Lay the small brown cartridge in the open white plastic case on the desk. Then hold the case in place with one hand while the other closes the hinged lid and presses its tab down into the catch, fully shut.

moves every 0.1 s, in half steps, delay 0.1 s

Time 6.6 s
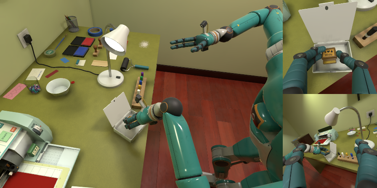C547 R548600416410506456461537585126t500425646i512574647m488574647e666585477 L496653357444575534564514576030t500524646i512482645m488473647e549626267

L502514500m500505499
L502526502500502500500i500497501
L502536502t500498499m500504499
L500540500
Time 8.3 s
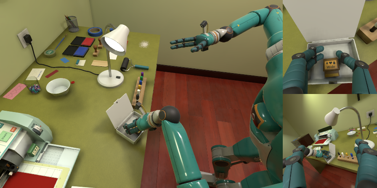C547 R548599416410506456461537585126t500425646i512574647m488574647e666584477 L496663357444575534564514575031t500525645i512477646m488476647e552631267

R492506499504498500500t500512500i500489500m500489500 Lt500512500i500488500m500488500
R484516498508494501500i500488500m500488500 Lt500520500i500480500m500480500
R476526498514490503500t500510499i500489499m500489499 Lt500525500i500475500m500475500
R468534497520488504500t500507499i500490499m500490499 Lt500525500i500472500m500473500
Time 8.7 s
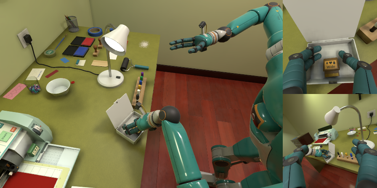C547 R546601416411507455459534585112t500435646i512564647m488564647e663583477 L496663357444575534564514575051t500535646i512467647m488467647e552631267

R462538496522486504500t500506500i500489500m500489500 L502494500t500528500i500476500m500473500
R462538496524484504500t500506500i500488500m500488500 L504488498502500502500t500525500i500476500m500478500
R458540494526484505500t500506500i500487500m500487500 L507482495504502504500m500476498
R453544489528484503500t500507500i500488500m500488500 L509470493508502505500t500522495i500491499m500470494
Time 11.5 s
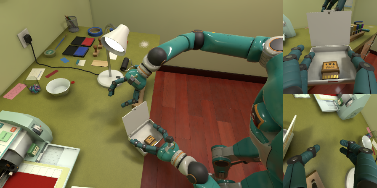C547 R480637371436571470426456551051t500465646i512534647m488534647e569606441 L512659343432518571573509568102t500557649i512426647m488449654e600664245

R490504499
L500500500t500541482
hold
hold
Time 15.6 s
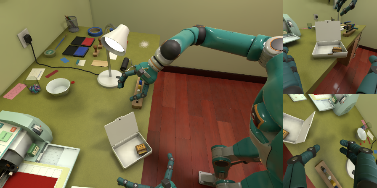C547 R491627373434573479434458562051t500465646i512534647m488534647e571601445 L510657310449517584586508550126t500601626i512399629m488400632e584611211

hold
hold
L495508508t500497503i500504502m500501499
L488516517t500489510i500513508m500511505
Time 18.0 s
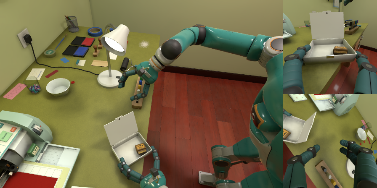C547 R491627373435573479433458561051t500465646i512534647m488534647e571600445 L503664321449517585586508550118t500572645i512446651m488429647e577622220

Lt500480506i500505498m500525503
Lt500489504i500495498m500522504
Lt500494502i500489498m500519504
L500500502t500498501i500486499m500515504
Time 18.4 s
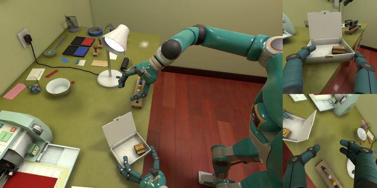C547 R491627373435573479433458561051t500465646i512534647m488534647e571600445 L503664321449517585586508550114t500572647i512454649m488427645e577622220

L499500514500498500500t500499500i500488498m500513503
L499500530500494500500t500499501i500491499m500510503
L500500544500492500500t500499500m500508502
L501500550500490500500t500499500i500496499
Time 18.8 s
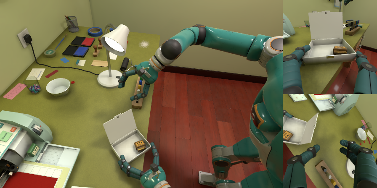C547 R491627373435573479433458561051t500465646i512534647m488534647e571600445 L503664325447517583585508552124t500576645i512440648m488429645e578627221

L501500550500490502500i500497499
R498502500 L499500548500490502500t500499501m500506502
R490508499 L499500548500488500500
R480516498 L499500550500488500500i500499500m500504501
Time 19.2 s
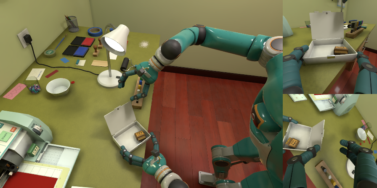C547 R491627373435573479434458561051t500465646i512534647m488534647e571600445 L503664336441517579581508558126t500578644i512437647m488431646e585647231

R470526495 L497500550500490500500i500499500
R462532494 L497500550500490500500t500496501m500505501
R458534494 L500500542500490500500t500495502i500501500
R460534494 L501500532500492500500t500495502
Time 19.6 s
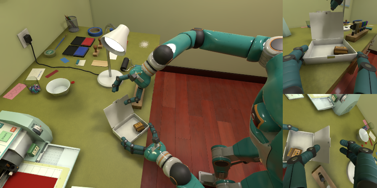C547 R483633371435573479433458561051t500465646i512534647m488534647e569603442 L502664347435517574576508565126t500578644i512436647m488431646e591662248

R468528495 L500500518t500497501e515518536
R478518496
R490508499 Lt500498501i500499500m500505502
R496502500
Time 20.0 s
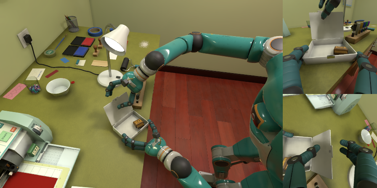C547 R477638371435573479433458561051t500465646i512534647m488534647e566605437 L502664350433517572574508567126t500577644i512437647m488430645e595667257

hold
Lt500498501
Li500496501m500505501
Li500488497
Li500480492
Li500479490m500504501
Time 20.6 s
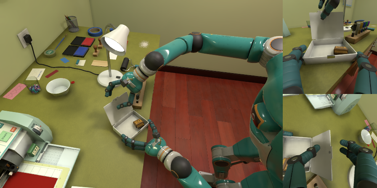C547 R477638370435573479434458561051t500465646i512534647m488534647e566606437 L502664350433517572574508567126t500578644i512429646m488431646e595667257

Li500484492
Li500490495
Li500493497
Li500494497
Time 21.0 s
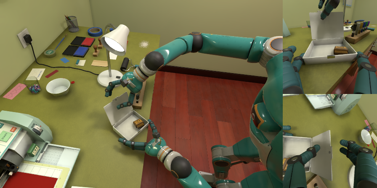C547 R477638370435573479434458561051t500465646i512534647m488534647e566606437 L502664350433517572574508567126t500578644i512410637m488431646e595667256

Li500494497
hold
hold
hold
R506512497
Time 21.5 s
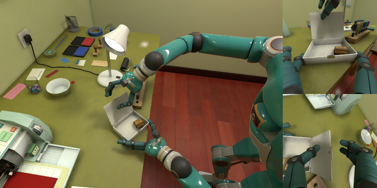C547 R477638371435573479434458562051t500465646i512534647m488534647e566606437 L502664350433517572574508567126t500578644i512403633m488431646e595667257

R513524493
R517528492
R515524493
R508514497
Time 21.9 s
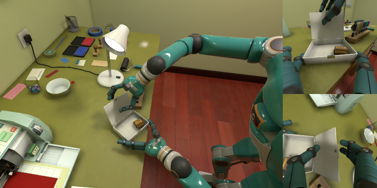C547 R480643369434573479434458562051t500465646i512534647m488534647e567608437 L502664350433517572574508567126t500578644i512403633m488431646e595667257

R502504498
hold
hold
R507488489494510495500t500505500i500496500m500496500
R516474477487520493500i500495500m500495500
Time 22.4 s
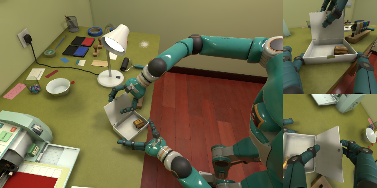C547 R480644369435573479434458562051t500465646i512534647m488534647e567609437 L502664350433517572574508567126t500578644i512403633m488431646e595667257

R519472474485524492500t500505500i500495500m500495500
R516478477485524492500t500506500i500495500m500495500
R516482477483524490500i500495500m500495500
R518484476483524490500t500501500i500499500m500499500
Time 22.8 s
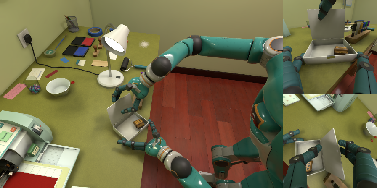C547 R484639364436574482443469576041t500471646i512529647m488529647e565608434 L502664350433517572574508567126t500578644i512403633m488431646e595667257

R518488476483524490500t500507498i500494499m500494499
R518492476483526490500t500501500i500497500m500497500
R518496476483528492500t500506498i500496499m500496499
R521498474483526492500t500498500i500500501m500500501
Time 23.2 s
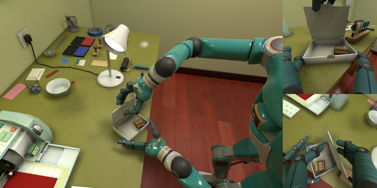C547 R488636359438577484457484589030t500477645i512524646m488524646e563609429 L502664350433517572574508567126t500578644i512403633m488431646e595667256

R523504474481526490500
R523508474481526490500t500497501i500501500m500501500
R520514476483528490500
R518516480483528490500
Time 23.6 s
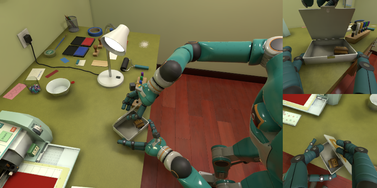C547 R493637353441579485476500597031t500475645i512524647m488524647e562612425 L502664350433517572574508567126t500578644i512403633m488431646e595667256

R518520480481526490500
R516522481481526490500
R514524483483526492500
R511526487483526492500
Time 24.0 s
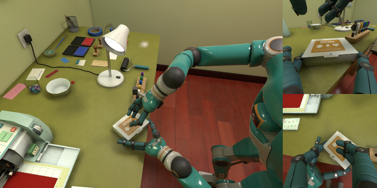C547 R497641348444581486497515599032t500475645i512524646m488524646e562617420 L502664350433517572574508567126t500578644i512403633m488431646e595667256

R511526489483526490500
R509526493483524490500
R507526493483524492500
R504526496483524492500
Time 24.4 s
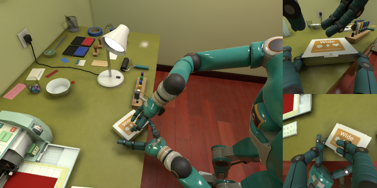C547 R500647346447583486517527595032t500475645i512524646m488524646e564622417 L502664350433517572574508567126t500578644i512403633m488431646e595667256

R502524498485522492500
R500522500487520493500
R500520500492512495500
R502518498
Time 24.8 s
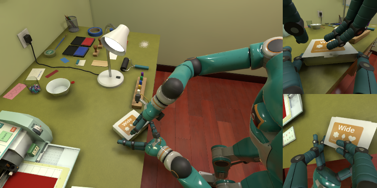C547 R500653345449585485536537586032t500475645i512524646m488524646e566628416 L502664350433517572574508567126t500578644i512403633m488431646e595667256

R502516498500500500500
R500514500
R500508500
Rm500501501
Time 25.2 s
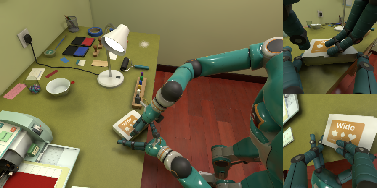C547 R500656345449585485537537585032t500475645i512524646m488523646e566629416 L502664350433517572574508567126t500578644i512403633m488431646e595667256

hold
Rm500502502
R500502498t500495500i500505500m500509502 Li500499499m500503501
R502490500t500489500i500511500m500518502 Lt500499500m500501500
R508476503m500520501 Lt500501499i500500501m500499500
R518458506m500518500 Lt500503499m500498500
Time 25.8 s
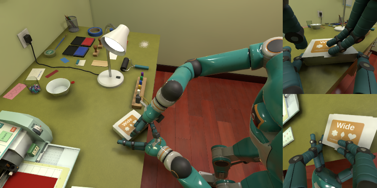C547 R501654345450585485537537585045t500468645i512530646m488531647e566629416 L502664350433517572574508567126t500578644i512402633m488430645e595667256

R531444509m500504499 Li500501501
R551440517m500497499 Lt500502498i500502501m500498500
R564444520m500494500e499474536 L502500498t500504497i500502500m500492498
R566452521e498464540 L509498491i500503500m500487495
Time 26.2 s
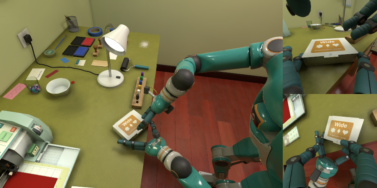C547 R510642348449585484536538585056t500464645i512535646m488539646e565625419 L502664350433517572574508567126t500580643i512404634m488427645e595667256

R557462518e496458538 L516494483i500503500m500490495
R543472514e497464528 L527492472t500502499i500504502m500494497
R527484509e498474518 L536486465498500500500i500505503m500498499
R514490503e497482510 L538472459496500498500i500506504
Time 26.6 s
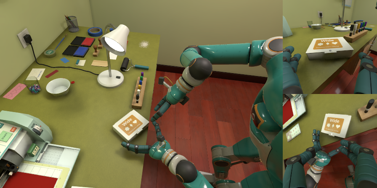C547 R521635352449585484536538585054t500464645i512535646m488536647e565617427 L507663345433518572574508567126t500584640i512408635m488416641e598667253

L538462458495500493500i500507504
L534456461493500491500i500505504
L527456468493500493500
L520466478492500495500
